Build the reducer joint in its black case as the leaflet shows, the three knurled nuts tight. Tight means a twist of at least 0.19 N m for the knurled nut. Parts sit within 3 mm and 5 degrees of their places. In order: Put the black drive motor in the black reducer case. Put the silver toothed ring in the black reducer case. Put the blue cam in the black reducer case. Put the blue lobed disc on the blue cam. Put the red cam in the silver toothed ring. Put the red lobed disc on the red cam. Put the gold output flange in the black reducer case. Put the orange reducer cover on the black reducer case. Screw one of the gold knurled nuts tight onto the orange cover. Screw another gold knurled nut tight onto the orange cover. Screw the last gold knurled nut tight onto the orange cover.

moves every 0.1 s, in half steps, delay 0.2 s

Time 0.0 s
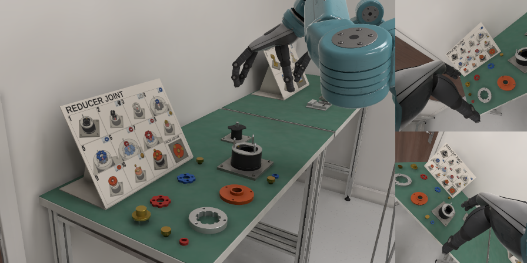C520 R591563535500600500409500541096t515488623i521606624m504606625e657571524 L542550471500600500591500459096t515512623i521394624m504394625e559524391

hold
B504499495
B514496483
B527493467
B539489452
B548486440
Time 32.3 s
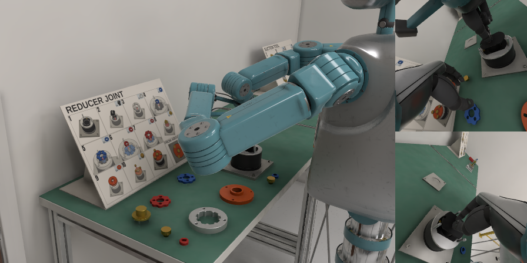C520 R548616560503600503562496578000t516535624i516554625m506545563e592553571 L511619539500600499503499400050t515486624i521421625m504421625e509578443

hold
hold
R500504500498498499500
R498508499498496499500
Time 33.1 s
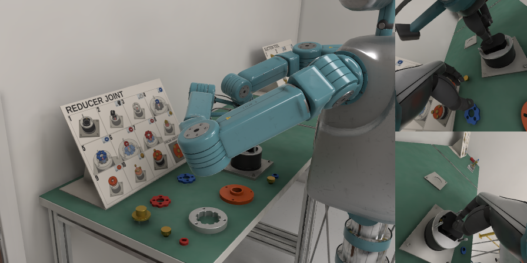C520 R548619559503600503561496579000t516535624i516554625m506545563e591554570 L511619539500600499503499400050t515486624i521421625m504421625e509578443

R502520501
R500514500
R500508500
hold
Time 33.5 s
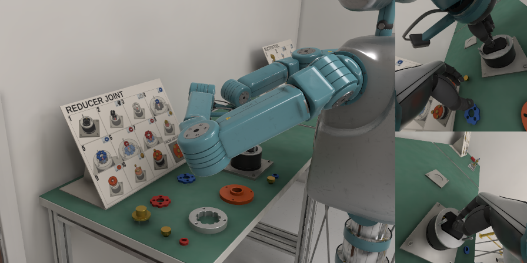C520 R548622559503600503561496579000t516535624i516554625m506545563e592558570 L511619539500600499503499400050t515486624i521421625m504421625e509579443

hold
R500502500t500506498i501494498
Rt500501500i500500501
Rt500499500i500501500
Rt500498500i500501499
Rt500498500i500502499
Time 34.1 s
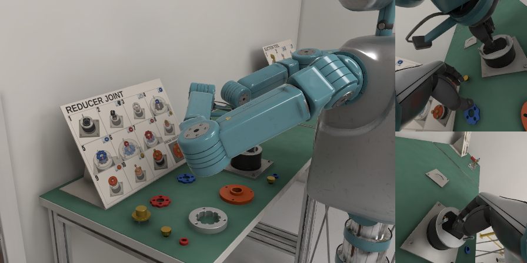C520 R548622559503600503561496579002t516534624i516556627m506545563e592559569 L511619539500600499503499400050t515486624i521421625m504421625e509579443

Rt500498500
Rt500494500i499510499m500498503
Rt500495500i499508500m500499504
Rt500498500m500499508
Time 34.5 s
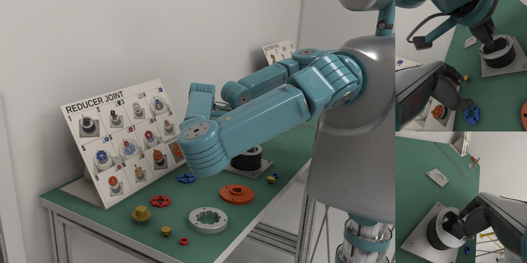C520 R548623559503600503561496579007t516530624i516559625m506544564e592559569 L511619539500600499503499400050t515486624i521421625m504421625e509579443

Rt500501500
R500494500m500501504
R500486500m500500502
R502474501499500502500m500500502
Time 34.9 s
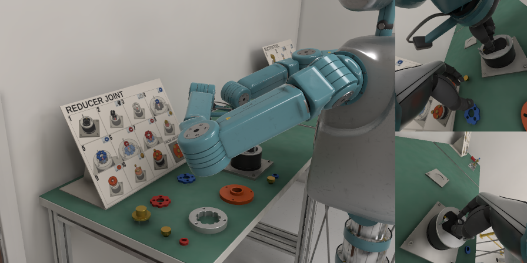C520 R548622559503600503561496579011t516528624i515565626m507544571e592558570 L511619539500600499503499400050t515486624i521421625m504421625e509579443

R502464501496500502500e501470516
R502458501495500504500m500500502e503462520
R500458500497500505500e505464518
R500468500e501476508
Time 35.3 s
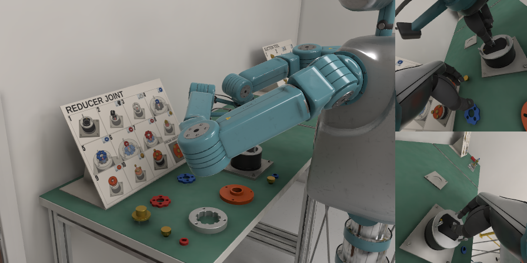C520 R548615559501600501561499579010t516529624i515565626m507543573e592553573 L511619539500600500503500400050t515486624i521421625m504421625e509578443

R499484502
R500494500
hold
R500500500
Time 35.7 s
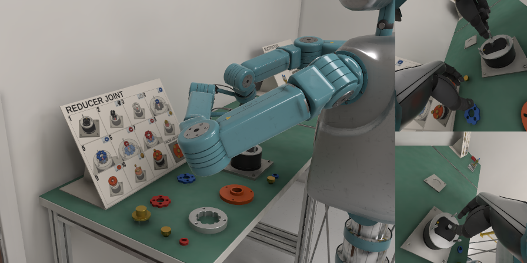C520 R548611559500600500561500579010t516529624i515565626m507543574e593550574 L511619539500600499503499400050t515486624i521421625m504421625e509578443

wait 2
Lt500502500i500497500m500499500
Lt500513500i500484498m500491499
Lt497530497i500468493m500476497
Lt498540488i500459485m500460488
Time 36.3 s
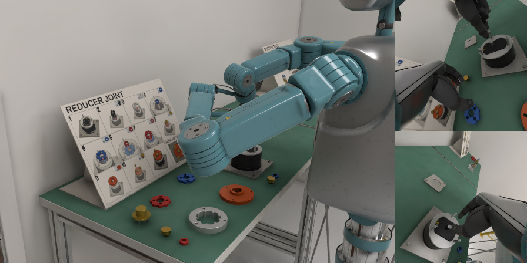C520 R548611559500600500561500579010t516529624i515565626m507543574e593550574 L511619539500600499503499400067t515494625i521410624m504415625e509578443

Lt501534484m500462486
Lt500521485i500482489m500477489
Lt501509491i500492494m500488492
Lt501504496m500495496
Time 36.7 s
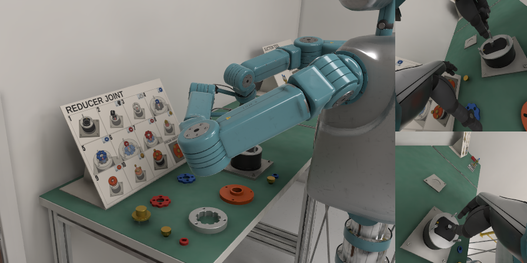C520 R548611559500600500561500579010t516529624i515565626m507543574e593550574 L511619539500600499503499400096t515533610i521374610m504375612e509578443

hold
R503500507
R507500517
R516500536
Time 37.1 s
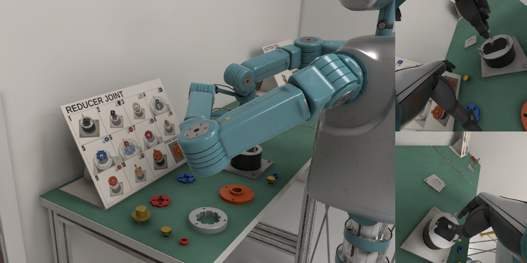C520 R548611560500600500561500579010t516529624i515565626m507543574e593550574 L511619539500600500503500400096t515536607i521370607m504370608e509578443

R526500560
R531500571
R531500571
R526500557
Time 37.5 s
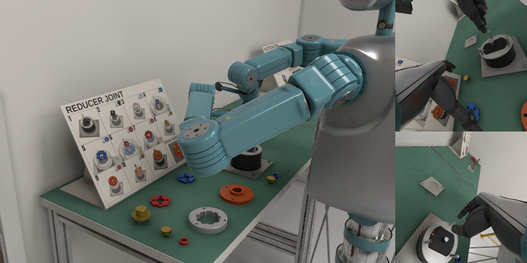C520 R553611571500600500561500579010t516529624i515565626m507543574e598549585 L511619539500600500503500400096t515536607i521370607m504370608e509578443

R518500537
R509500521
R503500510500500500500e505492506
hold
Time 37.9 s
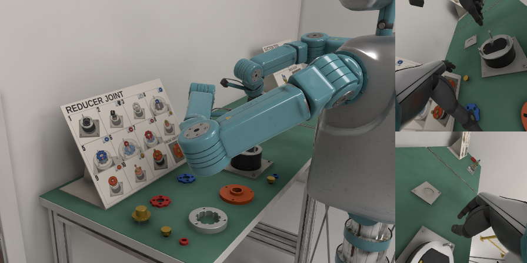C520 R557611579500600500561500579010t516529624i515565626m507543574e603548592 L511619539500600500503500400096t515536607i521370607m504370608e509578443

hold
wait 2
R500502500
Re500496497 L500502500e503496500
Re501492496 Le506492499
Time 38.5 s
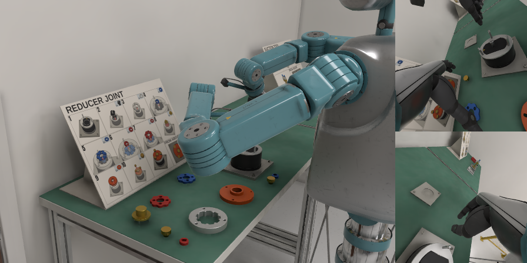C520 R557611580500600500561500579010t516529624i515565626m507543574e603548592 L511619539500600499503499400096t515536607i521370607m504370608e509578443

Re502490494 Le506488499
R501502498e501490491 Le508484499
Re503486490 Le510482500
R500502500e502484487 Le513478499
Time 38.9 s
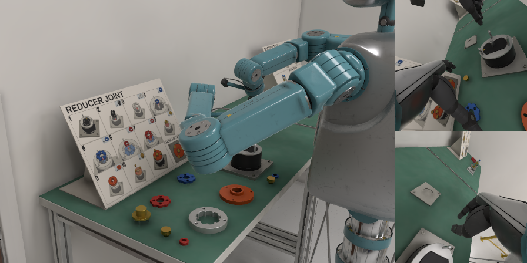C520 R557611580500600500561500579010t516529624i515565626m507543574e603546591 L511619539500600499503499400096t515536607i521370607m504370608e511576443

Re502484487 Le513476499
Re503482485 Le513474499
Re502482484 L500502500e512474501
Re502482484 Le513474502
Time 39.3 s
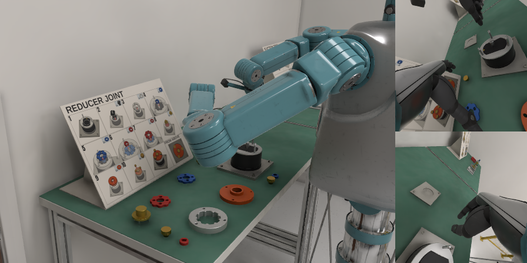C520 R557611580500600500561500579010t516529624i515565626m507543574e603542588 L511619539500600499503499400096t515536607i521370607m504370608e513571443

Re502482484 Le513474502
Re503482482 Le513474502
Re501482481 Le512474504
Re501482481 Le512474504
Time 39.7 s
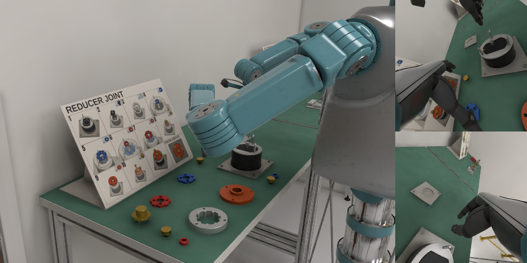C520 R557611580500600500561500579010t516529624i515565626m507543574e604538584 L511619539500600499503499400096t515536607i521370607m504370608e516565444

Re501482481 L500500500e512474504
R500498500e503484482 L500498500e512474504
Re502486484 Le509478504
Re501488488 Le508484503
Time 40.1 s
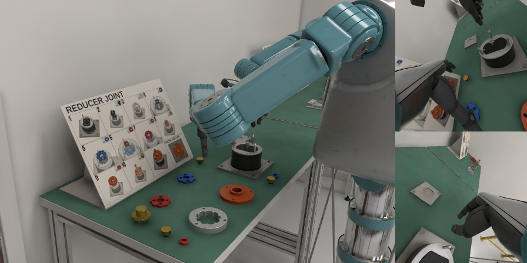C520 R557611580500600500561500579010t516529624i515565626m507543574e604534580 L511619539500600499503499400096t515536607i521370607m504370608e518560445

Re501492491 Le506488502
L500498500
R500498500e501496496 Le502494501
hold
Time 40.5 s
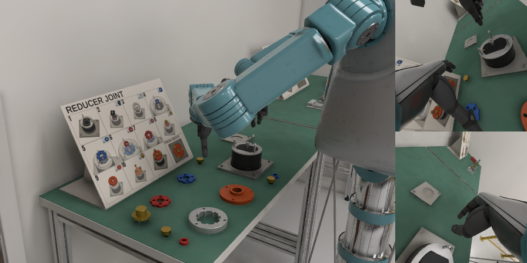C520 R557611580500600500561500579010t516529624i515565626m507543574e604533578 L511619539500600499503499400096t515536607i521370607m504370608e520557445

hold
hold
hold
R502500501500494500500 L500500483t500498501i500502501m500501501
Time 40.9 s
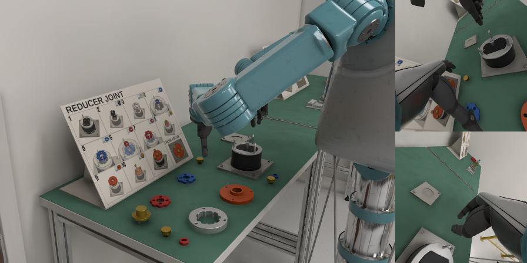C520 R557611580500600500561500579010t516529624i515565626m507543574e604533577 L511619539500600499503499400096t515536607i521370607m504370608e520557445

R506500502500484500500e512502518 L502504462t500493506i500507506m500507506
R510502503500474500500e522510531 L504508432500498500500t500490509i500509508m500509508
R515504503500466500500e531516536 L506512409t500493505i500504502m500502500
R517506504500462500500e534520539 L505514396500498500500t500502498i500501501m500501501
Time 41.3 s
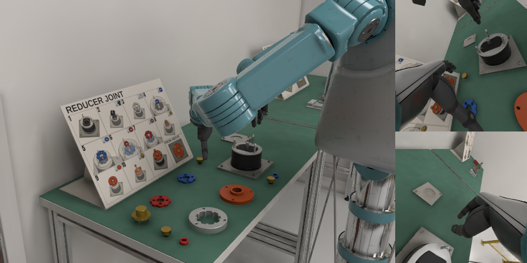C520 R558611580500600500552500585010t516529624i515565626m507543574e606533581 L511620531500600499504499400096t515530612i521376612m504376613e520554438

R514504505500462500500e533514536 L507514393500498500500t500501499i500503503m500504503
R514506505500462500500e527500534 L508516391500498500500i500502503m500504504
R514506505500460500500 L506514391500498500500t500498502i500504503m500504503
R517506504500460500500 L506516391501496498500t500498502
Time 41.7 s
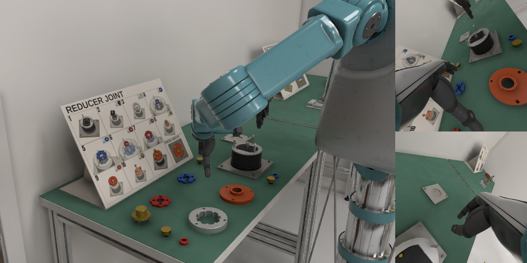C520 R562613581500600500523500597010t516529624i515565626m507543574e613536588 L513623506499600500505500400096t516529613i521379615m504379616e522542421

R517504504500462500500 L507516393t500498502
R515504506500462500500 L506516394498498499500t500496502i500503502m500501501
R515506506498462499500 L506514401498498499500t500486506i500512505m500507502
R515506506498462499500e534494529 L505518420t500499500i500499500m500500501
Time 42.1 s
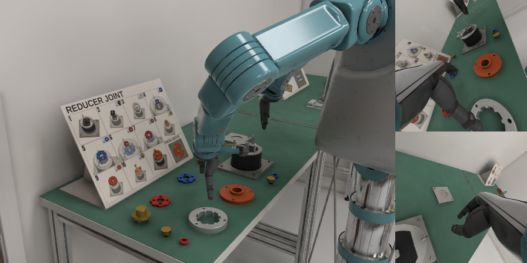C520 R565614582500600500497500600010t516529624i515565626m507543574e618533595 L514626486500600501507501400096t516526615i521382617m504381618e522527412

R515506506500462500500e538500529 L504522442500498500500i500496498m500498500
R515506503499462502500 L501524467m500497499
R514506505499462502500 L500526483m500499499
R515504506500462500500 L501520496
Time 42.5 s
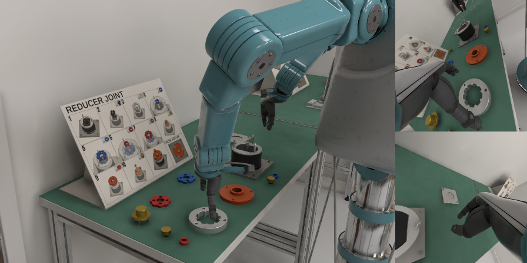C520 R568615583500600500469500595010t516529624i515565626m507543574e625533601 L515630473499600501509501400096t516524616i521382617m504382618e522522410

R515504506500460500500
R517506504500460500500e528480522 L500502500
R517506504500462500500e528480520
R514506505500462500500e528482520
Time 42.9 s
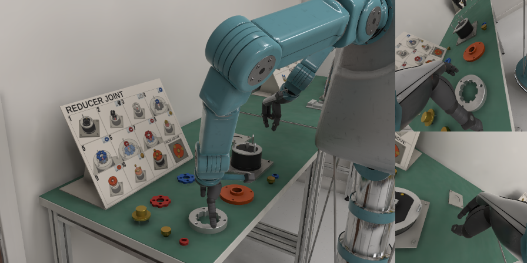C520 R571616584500600500443500582010t516529624i515565626m507543574e631529606 L515633472500600500509500400096t516525616i521382617m504381618e522524411

R514504505499462502500e539494520
R517506504499462502500e548504522
R517506507500462500500e552506520
R517506504500462500500e549506517
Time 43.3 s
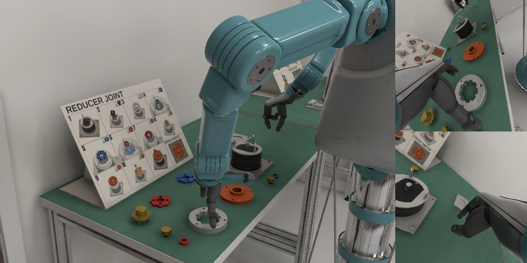C520 R574617585500600500423500563010t516529624i515565626m507543574e639528610 L515633472500600500509500400096t516525616i521382617m504381618e522524411

R514504505500464500500e541498514
R512504504500470500500e532496510
R507502505500478500500e524498507
R503502502e518508503
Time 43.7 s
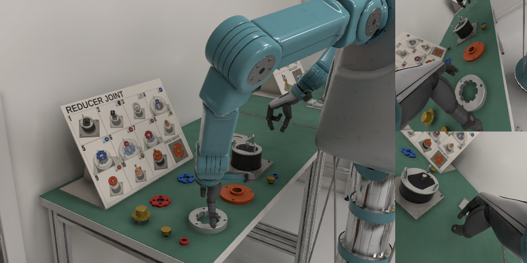C520 R577618586500600500409500541010t516529624i515565626m507543574e648528613 L515633472500600500509500400096t516525616i521382617m504381618e522524411

Re513508502
hold
hold
hold
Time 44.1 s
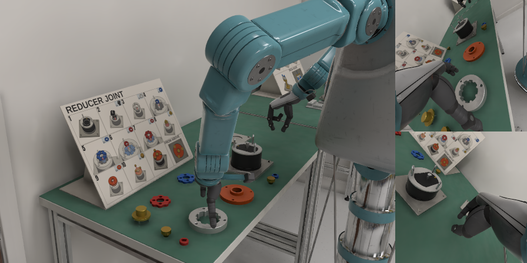C520 R578618586500600500407500537010t516529624i515565626m507543574e650529613 L515633472500600500509500400096t516525616i521382617m504381618e522524411

hold
R500500500500498500500 L500502500
L498510499
L498522499
L500528500500502500500
L500530500
L499524502
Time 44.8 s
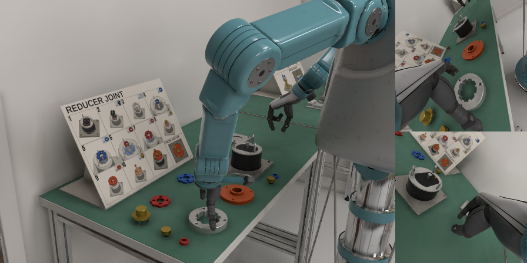C520 R578618586500600500407500536010t516529624i515565626m507543574e650529613 L515636472500600500508500400096t516525616i521382617m504381618e522527412

L499518502
L498510499
hold
hold
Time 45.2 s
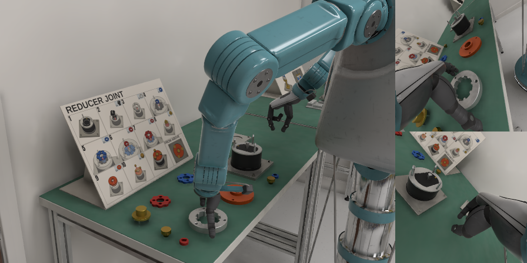C520 R578618586500600500407500536010t516529624i515565626m507543574e650529613 L514641472500600500508500400096t516525616i521382617m504381618e522531413

L500500500t500499501i500503502m500503502
Lt500496503i500506504m500505504
Lt500495503m500505503
Li500506503m500505503
Lt500497501i500505503m500506503
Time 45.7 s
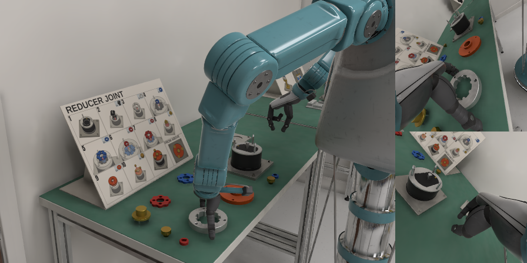C520 R578618586500600500407500536010t516529624i515565626m507543574e650529613 L514641472500600500508500400096t515522617i521386619m504385621e522531413

Lt500498501i500501500m500505503
Lt500498501m500501500
Lt500498501m500499499
Lt500497502
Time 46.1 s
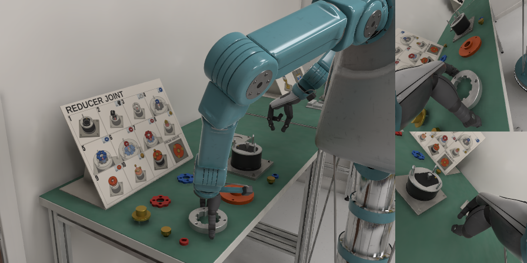C520 R578618586500600500407500536010t516529624i515565626m507543574e650529613 L514641472500600501508501400096t515518619i521388621m504390624e522531413

Lt500497503i500499500
Lt500497502i500499500
Lt500495502
Lt500494502
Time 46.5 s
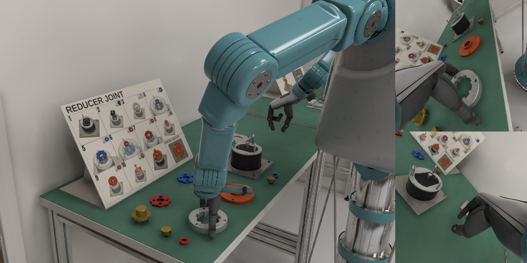C520 R578618586500600500407500536010t516529624i515565626m507543574e650529613 L514641472500600500508500400096t515515622i521387620m504388622e522531413

hold
Lt500498501
hold
Lt500499500
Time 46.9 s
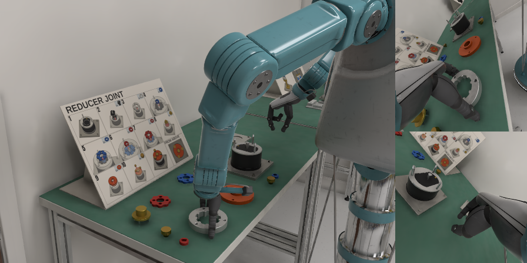C520 R578618586500600500407500536010t516529624i515565626m507543574e650529613 L514641472500600500508500400096t515510624i521386620m504388622e522531413

Lt500495501
Lt500498500
Lt500502500
hold
hold
Lt500498500
Lt500499500
hold
Lt500502500
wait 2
Lt500499500
Lt500495501
Lt500499500
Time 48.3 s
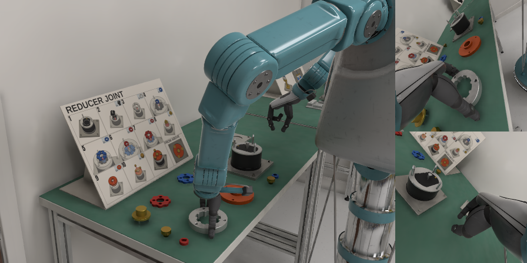C520 R578618586500600500407500536010t516529624i515565626m507543574e650529613 L514641472500600500508500400096t516508624i521386620m504388622e522531413

Lt500502500
hold
Lt500501500
Lt500496500
Lt500494500
Lt500495500
Lt499494500
Lt499505500
Lt500501500
Lt500496500
Lt500496500
Lt500496500
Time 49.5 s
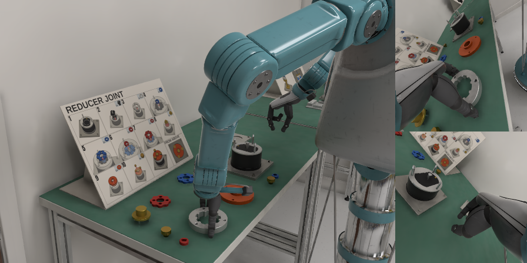C520 R578618586500600500407500536010t516529624i515565626m507543574e650529613 L514641472500600500508500400096t515501625i521386620m504388622e522531413

Lt500496500
hold
Lt500496500i500505502m500503500
Lt500485500i500512504m500507501
Lt501474499i500518505m500511502
Lt501470499i499519505m500511502
Lt501468497i499521506m500514503
Li499522507
hold
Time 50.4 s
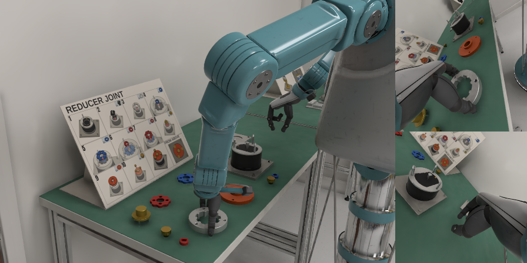C520 R578618586500600500407500536010t516529624i515565626m507543574e650529613 L514641472500600500508500400093t515498625i521390621m504390623e522531413

hold
hold
L500494500
L500486500
L500474500i499521505m501513502
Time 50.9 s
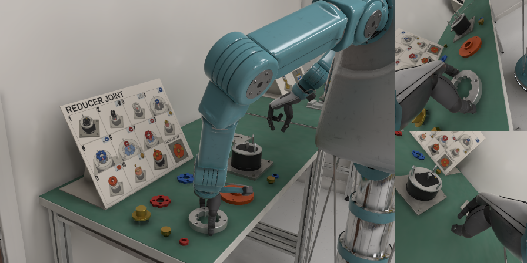C520 R578618586500600500407500536010t516529624i515565626m507543574e650529613 L514640472500600501508501400093t515498624i521389622m503390624e522530413

L500466500
L500466500
L502474501
L502484501
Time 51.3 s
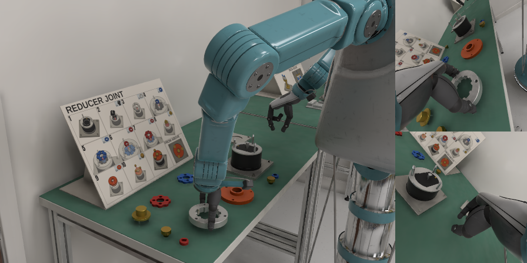C520 R578618586500600500407500536010t516529624i515565626m507543574e650529613 L514635472500600500508500400093t515498624i521390622m503391624e522525412

hold
hold
L500500500
hold
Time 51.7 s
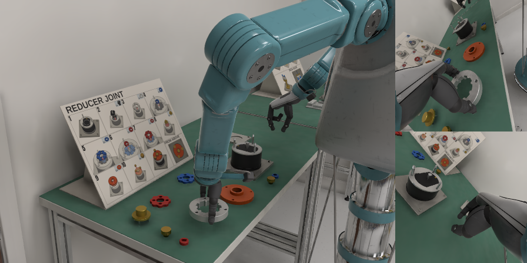C520 R578618586500600500407500536010t516529624i515565626m507543574e650529613 L514632472500600500508500400093t515498624i521390622m503391624e522523411

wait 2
L505494513500504500500
L511488530500508500500
L513484536500510500500t501467497i498519505m502513502
L513486536500510500500
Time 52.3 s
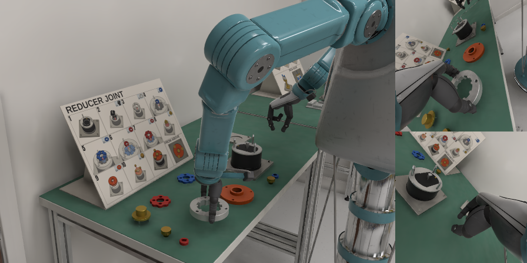C520 R578618586500600500407500536010t516529624i515565626m507543574e650529613 L516631475500600500505500400093t515498624i521390622m503391624e522524412

L513486536501510498500
L513486536501510498500
L514484539501512498500
Re499500502 L523478558500518497500e471494541
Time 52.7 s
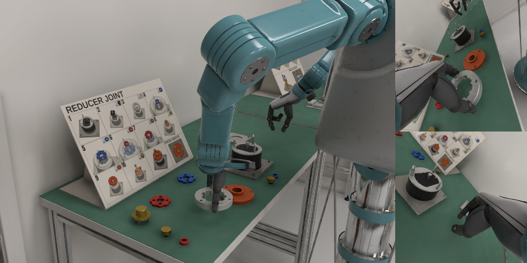C520 R578618586500600500407500536010t516529624i515565626m507543574e650529613 L518629482499600501498501400093t515498624i521390622m504390624e520524414

L532468584501524498500e460494560
L538456610500530500500e455498574
L539452618499532502500e457500582
L539458611500530500500
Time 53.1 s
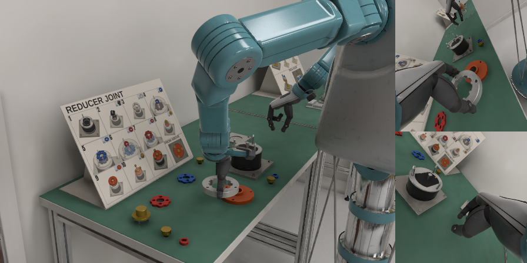C520 R578618586500600500407500536010t516529624i515565626m507543574e650529613 L524623497500600501483501401093t515498624i521390622m504390624e514524424

L538462603501528498500
L538462603503528500500t503467497i498518505m501513502
L537460604503528500500
L538460605503528500500
